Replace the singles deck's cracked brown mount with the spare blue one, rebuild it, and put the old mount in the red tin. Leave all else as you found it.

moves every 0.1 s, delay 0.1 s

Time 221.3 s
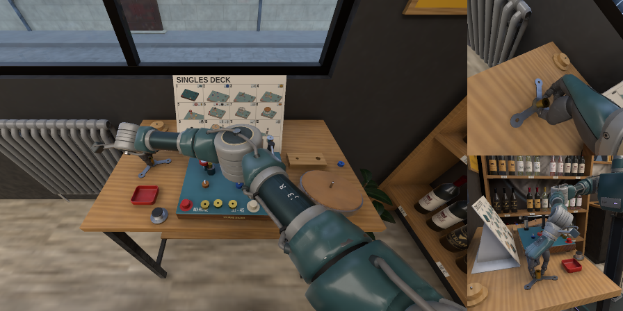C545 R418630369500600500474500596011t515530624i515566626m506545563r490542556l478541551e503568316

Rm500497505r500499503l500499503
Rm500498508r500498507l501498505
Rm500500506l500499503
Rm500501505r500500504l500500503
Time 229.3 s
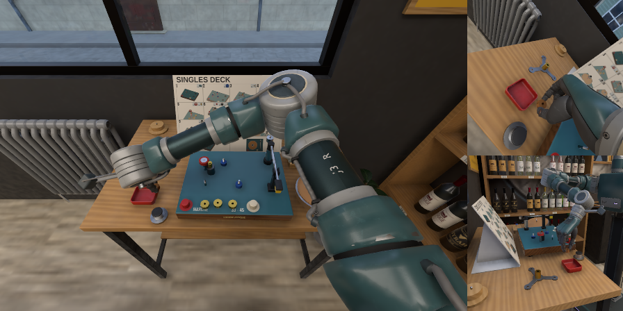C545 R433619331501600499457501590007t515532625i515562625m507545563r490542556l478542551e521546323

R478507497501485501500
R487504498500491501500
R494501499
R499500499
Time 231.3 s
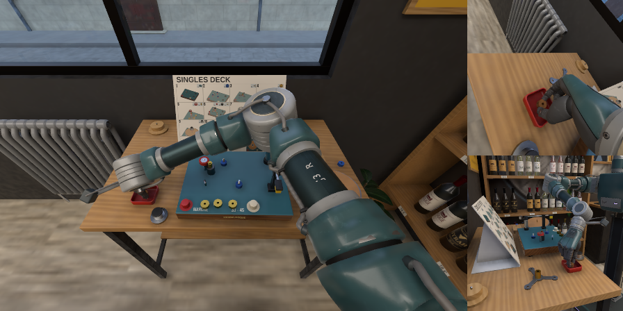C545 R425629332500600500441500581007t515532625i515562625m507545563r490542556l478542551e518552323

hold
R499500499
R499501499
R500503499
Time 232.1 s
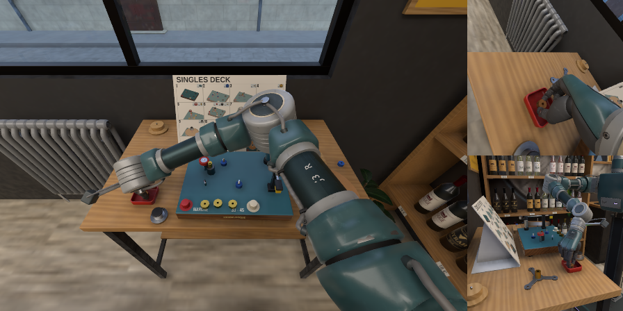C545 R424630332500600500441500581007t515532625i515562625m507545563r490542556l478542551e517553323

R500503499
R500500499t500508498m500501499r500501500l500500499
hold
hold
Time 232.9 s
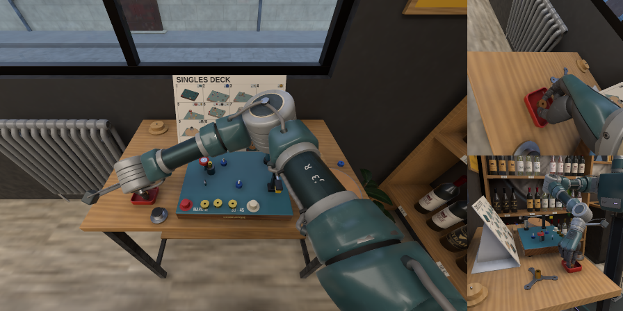C545 R424630332500600500441500581007t515531625i515562625m507545562r490543556l478542551e517553323

hold
hold
hold
Ri501492498
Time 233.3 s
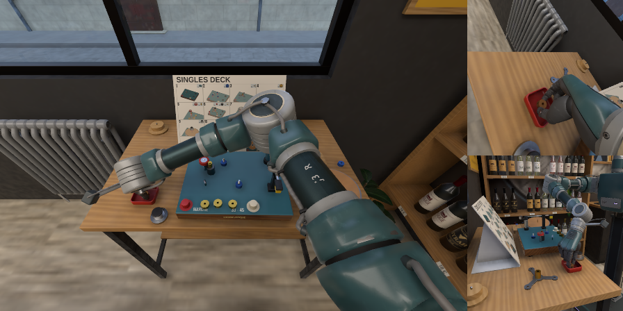C545 R424630332500600500441500581007t515531625i515562625m507545562r490543556l478542551e517553323

Rt500503499i501496499
Rt500499500i500501500
Rt500499500
Rt500498500i500502500
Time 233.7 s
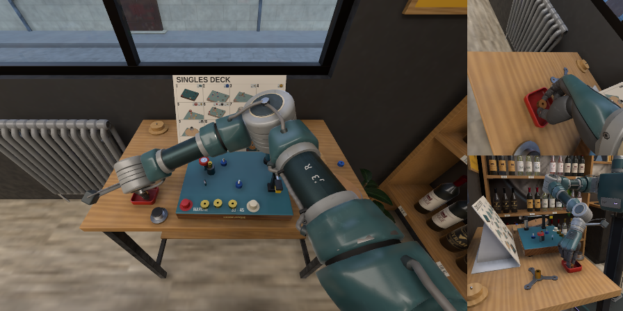C545 R424630332500600500441500581009t515530625i515563625m507545562r490543556l478542551e517553323

Rt500498500i500502500
Rt500497500i500503500
hold
hold
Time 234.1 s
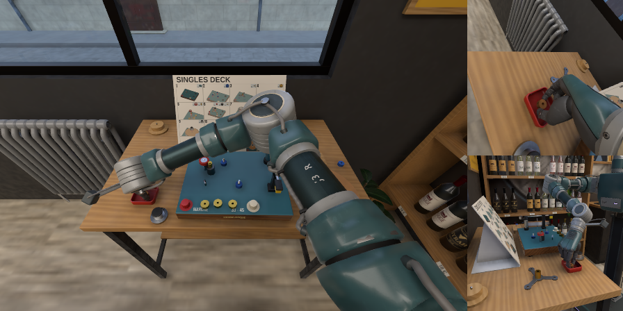C545 R425630332500600500441500581013t515528625i515566625m507545562r490543556l478542551e517553323

R499497499
R499493499
R499488499m500499502r500499502l500499501
R500485499m500498506l501498504
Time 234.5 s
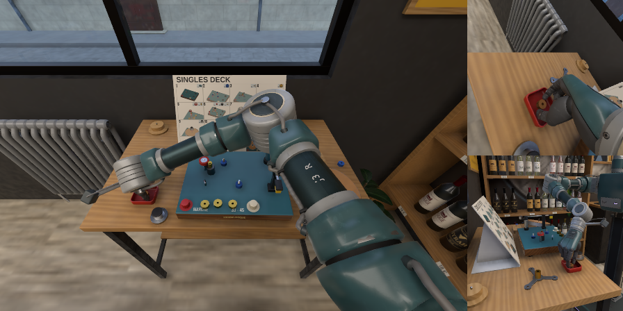C545 R424628332500600500441500581014t515527625i515567625m507545563r490543556l478542551e518552322

R500488499m500498507r500498506l501498506
Rm499499507r500499504l500500504
Rm499500505l500500502
Rm500501503r500500502l500500502
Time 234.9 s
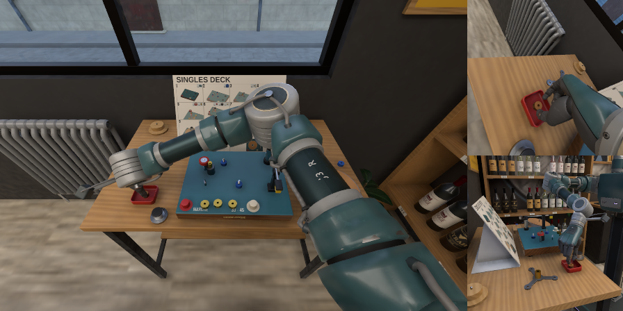C545 R424625332500600500441500581013t515527625i515567625m506543571r490541561l478540556e518550323

Rm500500502
Rm500500502r500500502
Rr500500502l501500502
Rr500500502
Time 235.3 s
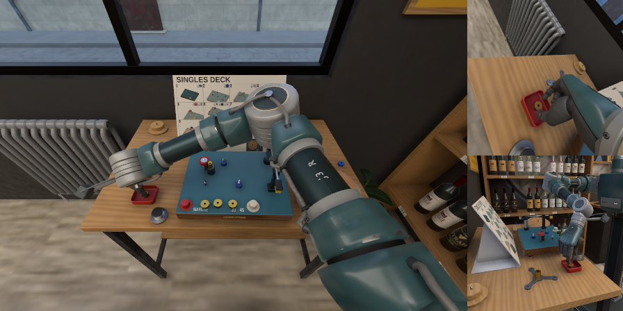C545 R424625332500600500441500581013t515527625i515567625m506543574r490541564l478540558e518550323

Rr500500502
Rl500499501
hold
hold
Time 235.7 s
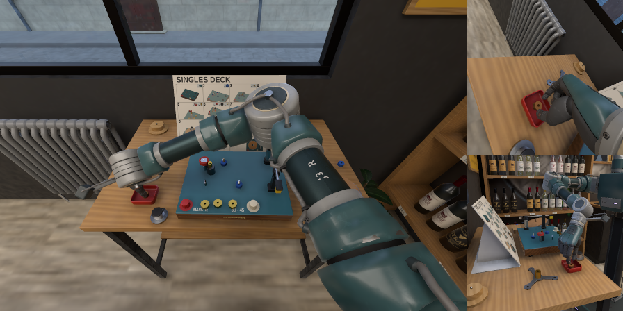C545 R424625332500600500441500581013t515527625i515567625m506543574r490541566l478539560e518550323

hold
hold
hold
hold
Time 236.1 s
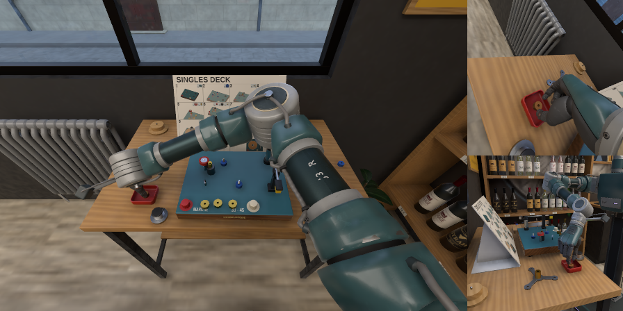C545 R424625332500600500441500581013t515527625i515567625m506543574r490541566l478539560e518550323

hold
hold
hold
hold
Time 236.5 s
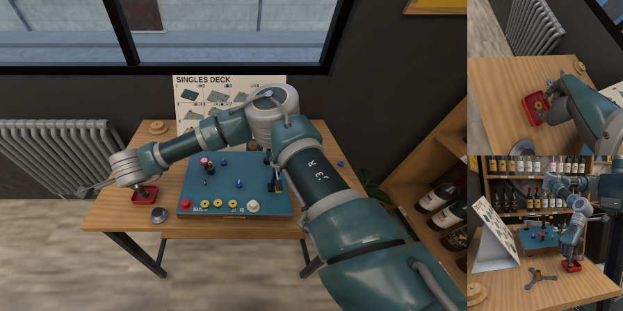C545 R424625332500600500441500581013t515527625i515567625m506543574r490541566l478539560e518550323

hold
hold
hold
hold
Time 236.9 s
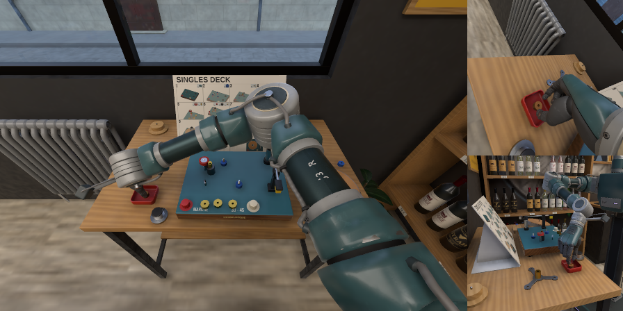C545 R424625332500600500441500581013t515527625i515567625m506543574r490541566l478539560e518550323

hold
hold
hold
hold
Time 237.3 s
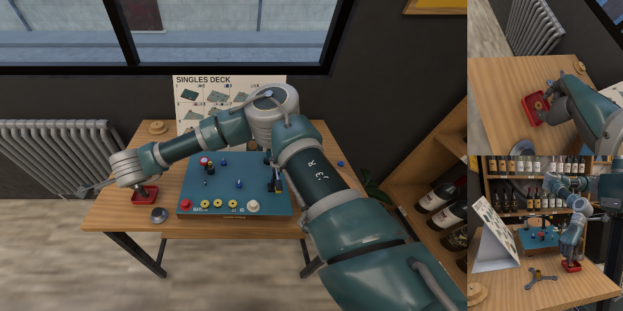C545 R424625332500600500441500581013t515527625i515567625m506543574r490541566l478539560e518550323

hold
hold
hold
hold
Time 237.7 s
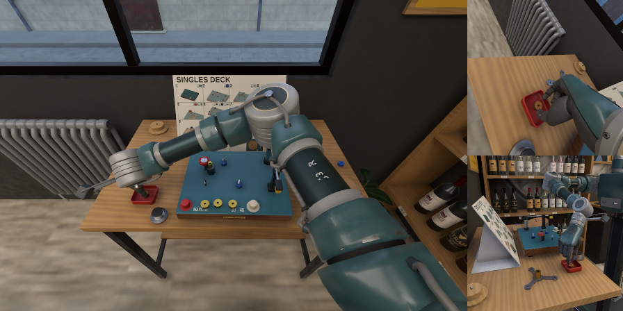C545 R424625332500600500441500581013t515527625i515567625m506543574r490541566l478539560e518550323

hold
R510493501500501500500t500497500i500503500
R522486504500503500500t500495500i500505500
R534481506500504500500
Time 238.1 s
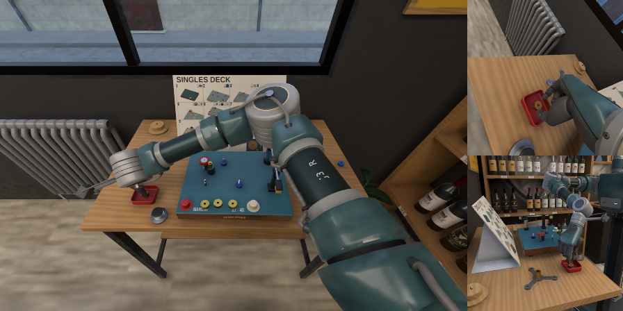C545 R427623333500600500442500582016t515525625i516569625m506543574r490541566l478539560e523548323

R541480507500505500500
R545478508500506500500
R547476508500507499500
R548476508500507499500
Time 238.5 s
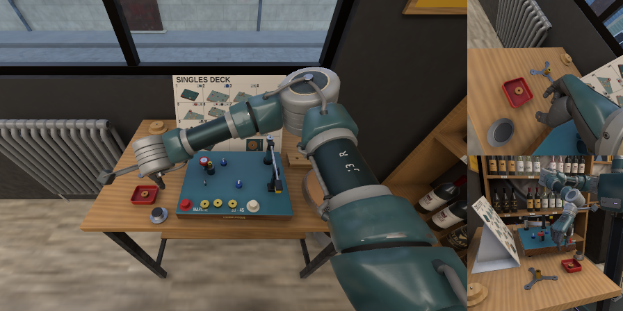C545 R445614337499600500449499586021t515522625i516572625m506543574r490541566l478539560e540541324

R549477509500507499500
R549478509499507500500
R549479509499507500500
R550483509500507499500
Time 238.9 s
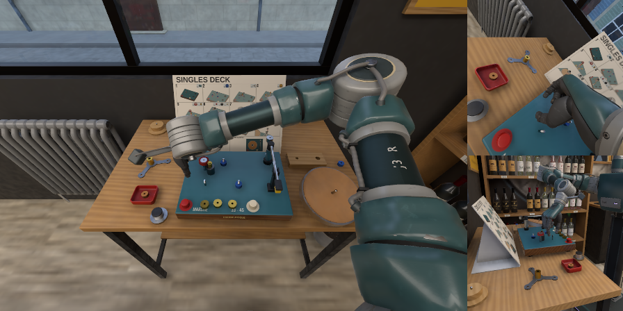C545 R466604341499600500458500591021t515522625i516572625m506543574r490541566l478539560e561536320

R551488509500506499500e547494481
R552490509500507499500
R552491509500507499500
R552491510500507499500
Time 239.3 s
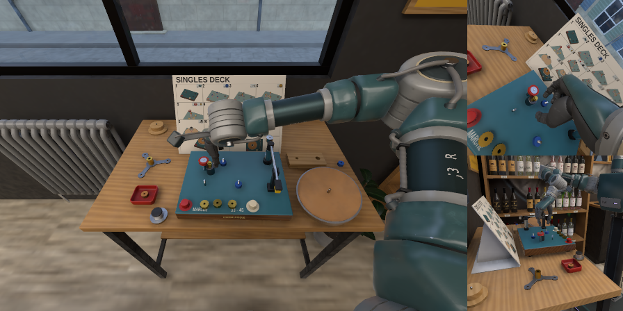C545 R488599346500600500468500595021t515522625i516572625m506543574r490541566l478539560e581535311

R553491510500507500500
R553492509499507500500
R552492509499507499500
R552491510500508499500e532509469
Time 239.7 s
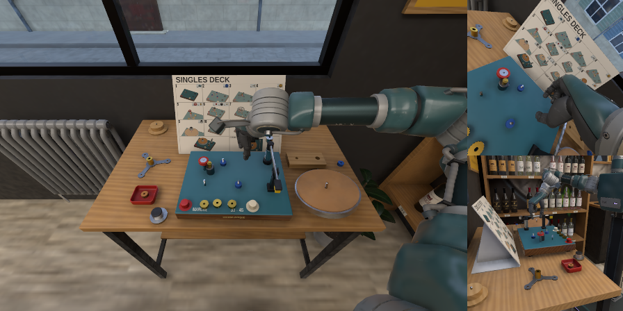C545 R511596350499600500478500597021t515522625i516572625m506543574r490541566l478539560e598540298

R552492510500508499500e530510468
R552496509500507500500e527514468
R552501509500507500500
R552508509500507499500
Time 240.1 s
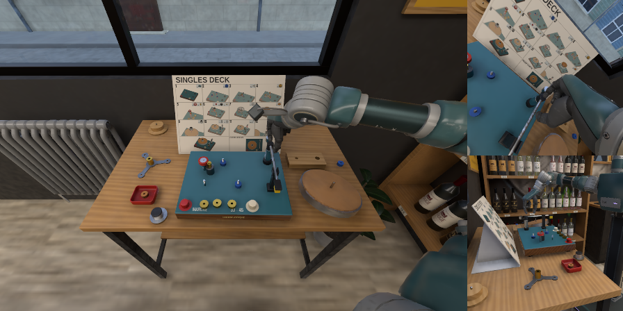C545 R534594355499600500488500599021t515522625i516572625m506543574r490541566l478539560e609545285

R550515509500507499500
R550519509501507499500
R550519509501507499500
R550519508500507500500
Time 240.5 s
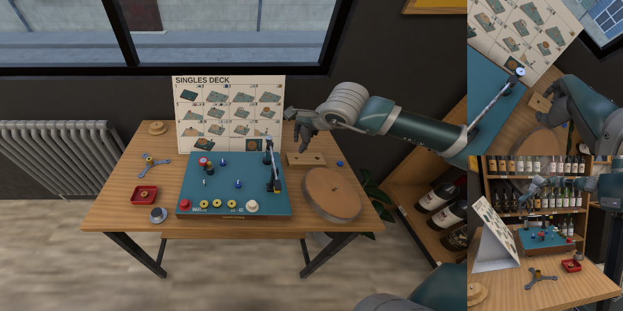C545 R556600360500600500499500600021t515522625i516572625m506543574r490541566l478539560e615552274

R549518508500507500500
R549519508500507499500
R549520509501506499500
R547524508501506500500
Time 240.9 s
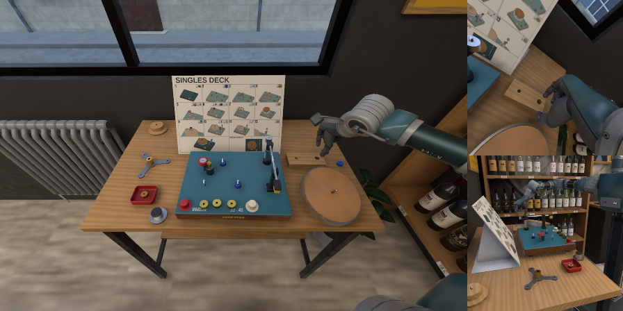C545 R577609364500600499509501600021t515522625i516572625m506543574r490541566l478539560e618556267

R544527507500506500500
R539528506500506499500
R534526505501505499500
R526520504501504500500
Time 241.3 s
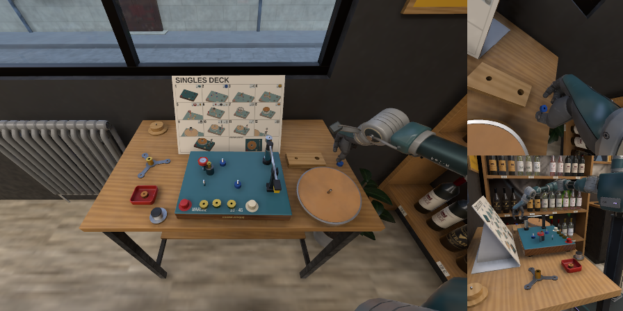C545 R595620368500600499517501598021t515522625i516572625m506543574r490541566l478539560e618557266

R518514502
R509507501500501499500
hold
R499499499
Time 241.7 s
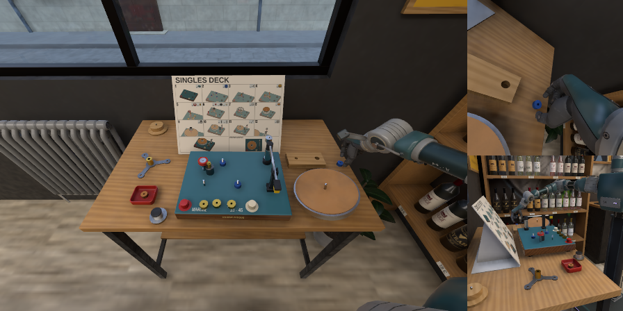C545 R602626369500600500520500598021t515522625i516572625m506543574r490541566l478539560e618557267

hold
hold
hold
hold
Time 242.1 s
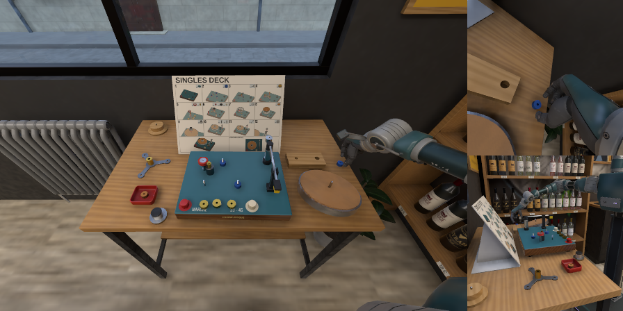C545 R602626369500600500520500598021t515522625i516572625m506543574r490541566l478539560e618557267

hold
hold
hold
hold
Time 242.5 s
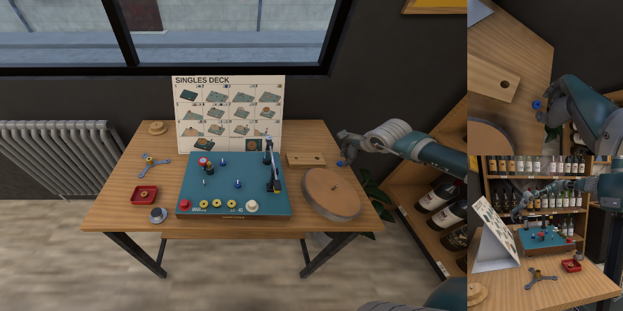C545 R602626369500600500520500598021t515522625i516572625m506543574r490541566l478539560e618557267

hold
R499498499
hold
hold
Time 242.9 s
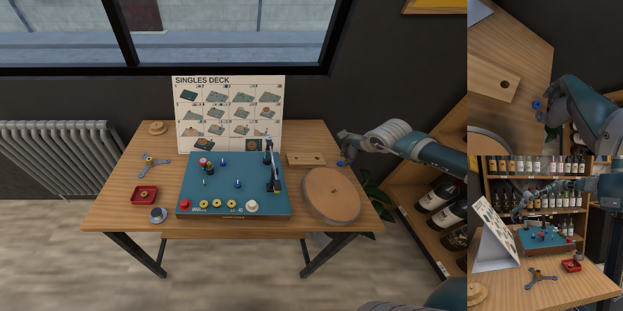C545 R602626369500600500520500598021t515522625i516572625m506543574r490541566l478539560e618557267

hold
hold
hold
R497504499t500503500i499497500
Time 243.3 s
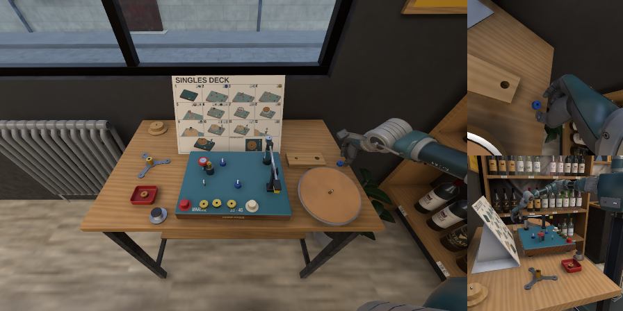C545 R602626369500600500520500598021t515522625i516572625m506543574r490541566l478539560e618557267

R496509500t501506499i500496499l501500499
R497510500t500502500i500498500l501500500
R498508499i500499500
R499504498
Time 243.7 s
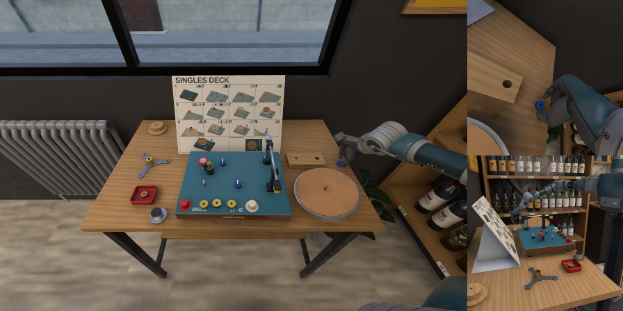C545 R601629370500600500520500598016t515525624i515570625m506543574r490541566l479539560e617557268

hold
hold
hold
hold
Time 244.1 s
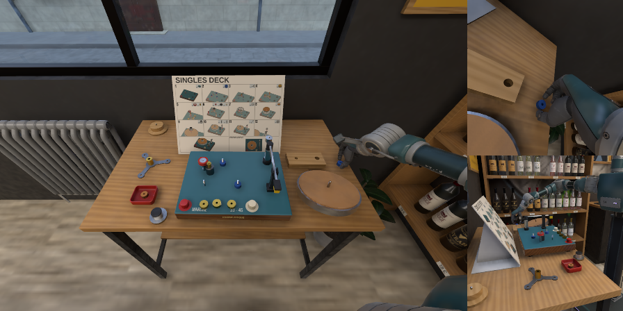C545 R601630370500600500520500598017t515524625i515570625m506543574r490541566l479539560e617557268

R499500499
R499501499
R499502499
R500502499
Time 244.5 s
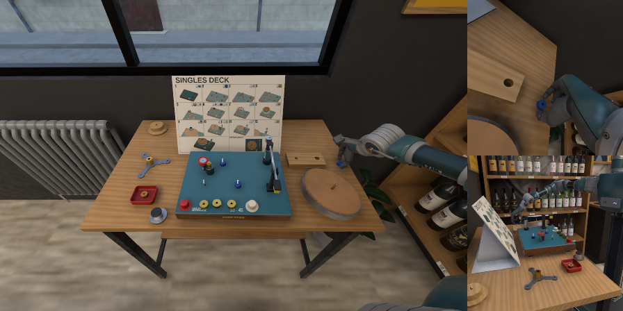C545 R601631370500600500520500598017t515524625i515570625m506543574r490541566l479539560e617557269

R500502499
R499502499
R499502498
R499499499
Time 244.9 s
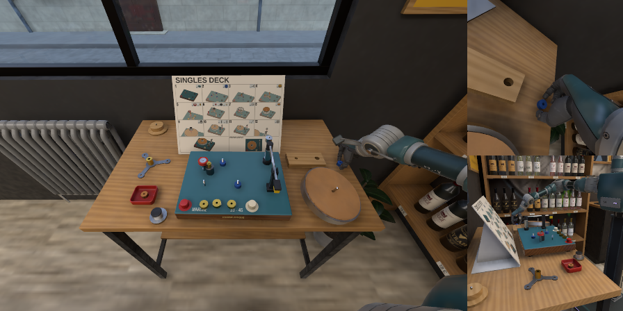C545 R601631370500600500521500598017t515524625i515569625m506543574r490541566l479539560e617557269

hold
hold
hold
R499499498
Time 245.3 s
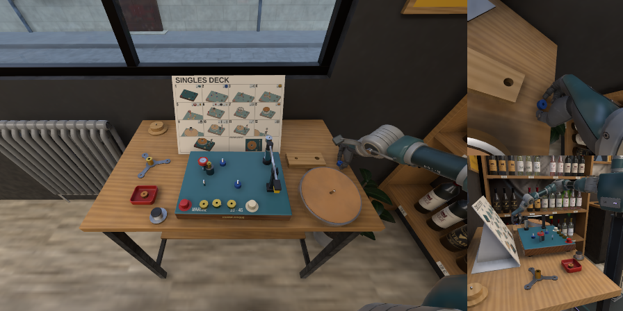C545 R601631370500600500520500598017t515524625i515569625m506543574r490541566l479539560e617557269

hold
hold
hold
hold
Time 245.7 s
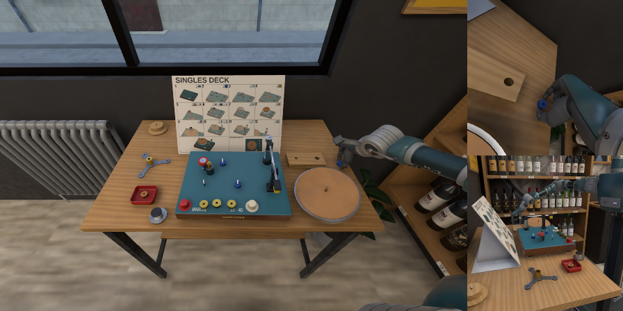C545 R601631370500600500520500598017t515524625i515569625m506543574r490541566l479539560e617557269

hold
R499498498t500506500i500495500
hold
R499498498t500506500i500495500
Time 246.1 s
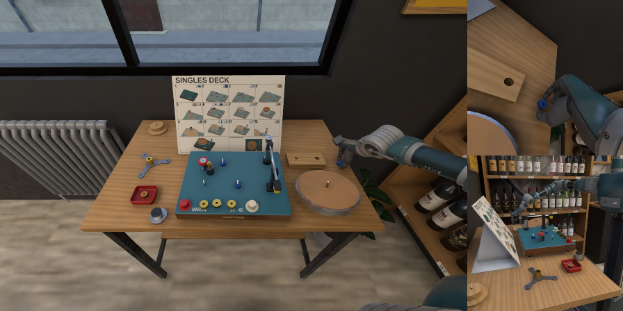C545 R601631369500600500520500598013t515527625i515567625m506543574r490541566l479539560e617557269

Rt500505500i500495500
Rt500505500i500495500
Rt500502499i500498499
Rt501506498i501494498m500500498r500500499l500501498
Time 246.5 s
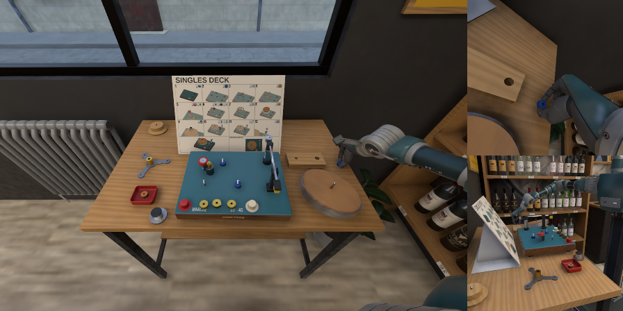C545 R601631369500600500520500598007t515531625i515564626m506543574r490541566l479539560e617557268

Rt501509497i502491497m500500497r500500497l501500497
Ri501492498m500500497l501500497
Ri501492498m500500497r500500497l501500497
Rm500500497r500500497
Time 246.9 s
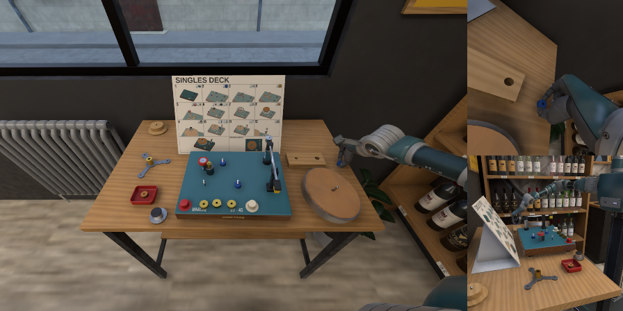C545 R601631369500600500520500598006t515532624i516563625m506543571r490540563l479539557e617557268

Rm500500497l500500498
Rm500500497r500500497l500500498
hold
Ri501491498m500500497r500501497l500501498
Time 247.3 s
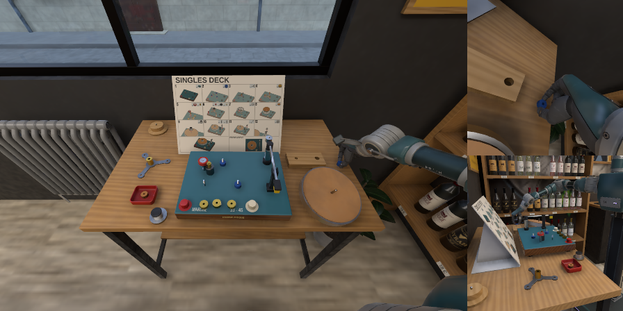C545 R601631369500600500520500598006t515532624i516563625m506544567r490540560l479539554e617557268

R500496499
R499493499m500500497r500501498l500501498
R497485498
R494478497500501500500
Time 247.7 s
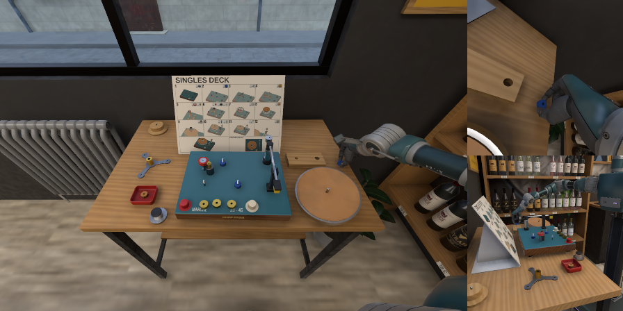C545 R601629369500600500520500598006t515532624i515563626m507544564r490541557l479540552e618557267

R483474495m500501499r499501499l500501499
R471473492500502500500
R461472490500503500500
R456472488500503500500
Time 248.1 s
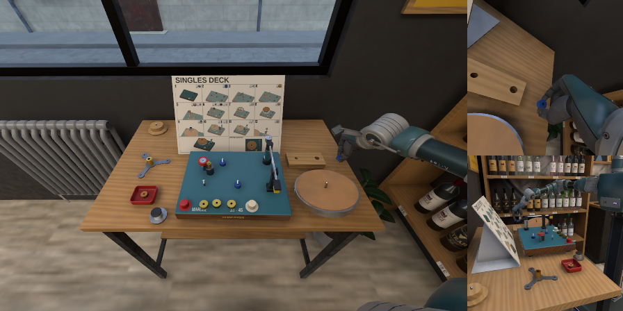C545 R593618367500600500523500597007t515532624i515563626m507545563r490542556l478541551e618557266

R453474487500503500500
R452477487500504500500
R451479487500504500500
R451480487500503500500
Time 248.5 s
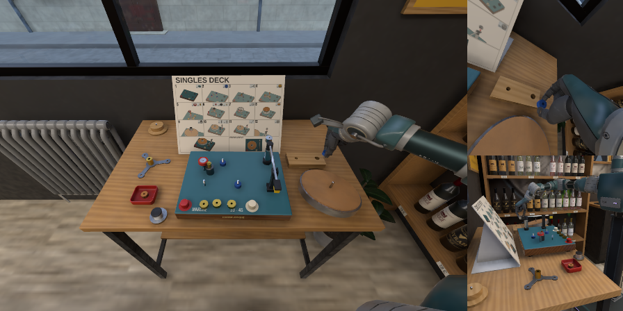C545 R573608362500600500528499596007t515532624i515563626m507545563r490542556l478542551e616555272

R450480486500503500500
R450480486499504500500e485485528
R451480487499504500500
R451479487500503500500
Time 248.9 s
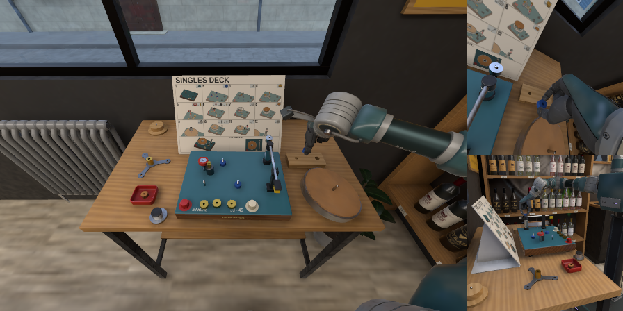C545 R552599356500600500533500594007t515532624i515563626m507545563r490542556l478542551e610549284

R450483486500503500500
R449487485500504500500
R448493485500504500500
R447498485500503500500
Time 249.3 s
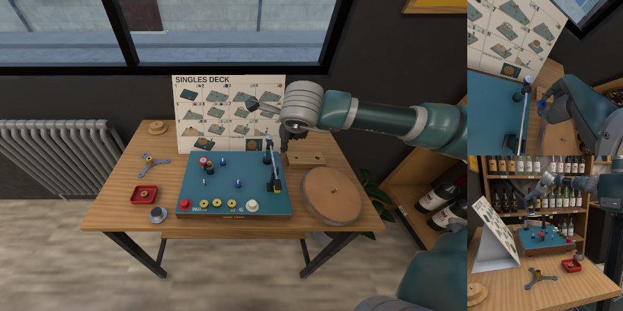C545 R531593350500600501538499592007t515532624i515563626m507545563r490542556l478542551e597542299

R448504486499503500500
R448508486499504501500e455490532
R449511485500504501500
R449511485500504500500
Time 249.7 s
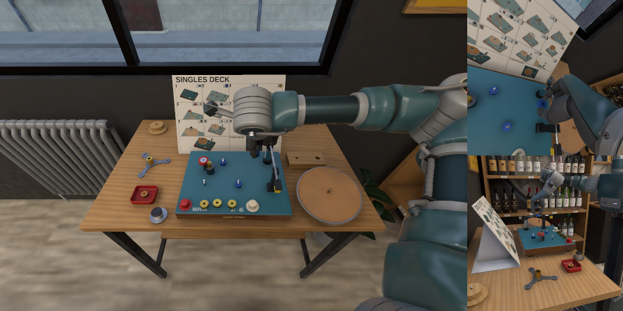C545 R509596344500600500543500590007t515532624i515563626m507545563r490542556l478542551e578538313

R449512486500503500500
R449512486500503500500e444493518
R454511486500503500500e447488512
R459509487500503500500e451485506
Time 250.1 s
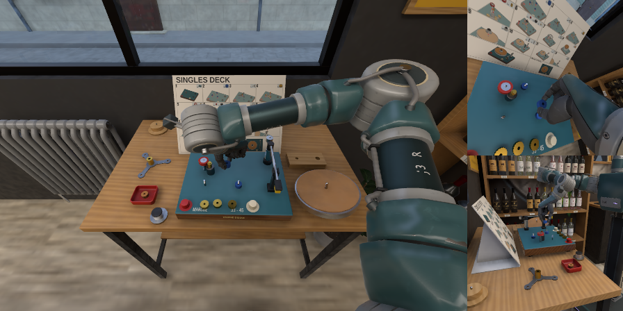C545 R488601338500600500548500588007t515532624i515563626m507545563r490542556l478542551e554536321

R468507490500502501500e462489502
R476505493501502501500e473498502
R487503496
R495501498500500500500
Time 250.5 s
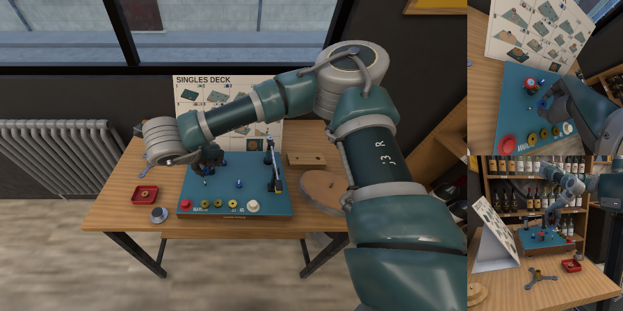C545 R476604335500600500551500586007t515532624i515563626m507545563r490542556l478542551e542534322

hold
hold
hold
hold
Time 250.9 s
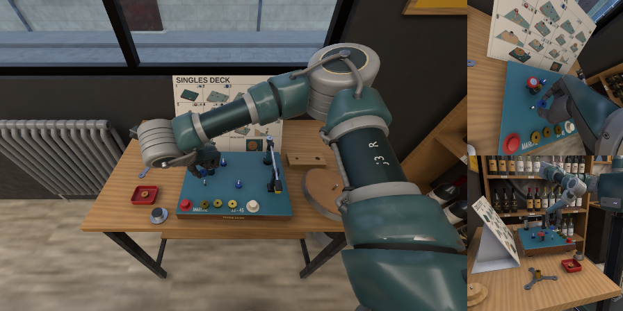C545 R475604335500600500551500586007t515532624i515563626m507545563r490542556l478542551e541534322

hold
hold
hold
hold
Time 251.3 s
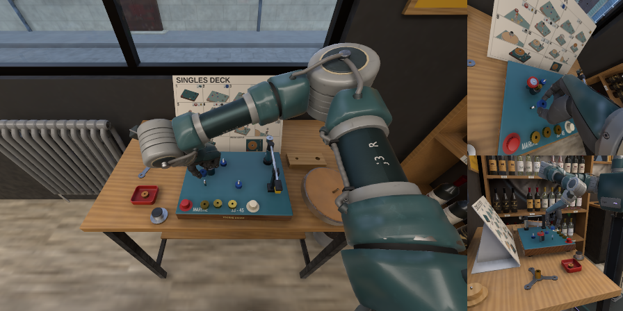C545 R475604335500600500551500586007t515532624i515563626m507545563r490542556l478542551e542534322

hold
R500500499
hold
hold
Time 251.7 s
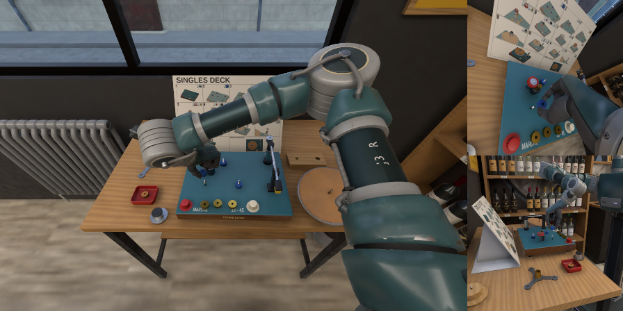C545 R475604335500600500551500586007t515532624i515563626m507545563r490542556l478542551e542534322

hold
hold
hold
hold
